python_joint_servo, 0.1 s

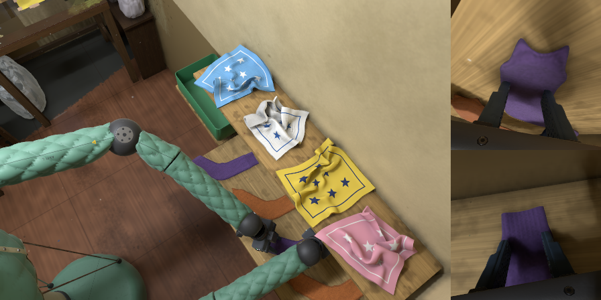R joints 38 14 -2 62 22 -57 -13, 1070 -414 798, 69 8 -72, 11 -99 0, 41. L joints 81 -5 -116 61 79 -30 24, 885 -340 798, 33 -47 -82, 81 59 0, 42. Torso joints 745. Base. Camera 624 -424 2079, 23 37 -90, 83 -55 -2
right.servo_j([0.661, 0.249, -0.030, 1.090, 0.382, -0.998, -0.233])
right.gripper.move(0.041)
left.servo_j([1.420, -0.094, -2.031, 1.064, 1.381, -0.520, 0.427])
left.gripper.move(0.042)
torso.move(0.745)
base.move(0.000, 0.000, 0.000)

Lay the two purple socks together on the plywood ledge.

right.servo_j([0.663, 0.249, -0.030, 1.086, 0.382, -0.998, -0.234])
right.gripper.move(0.035)
left.servo_j([1.418, -0.095, -2.029, 1.058, 1.387, -0.521, 0.419])
left.gripper.move(0.035)
